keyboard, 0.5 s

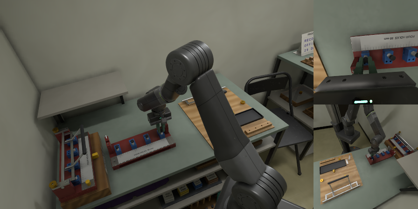R -55 761 721, 0 100 0, -93 0 -36, 13. Base. Camera 851, -6 63 77, 99 10 0

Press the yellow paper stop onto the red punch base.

> d1 r5 w1 z15
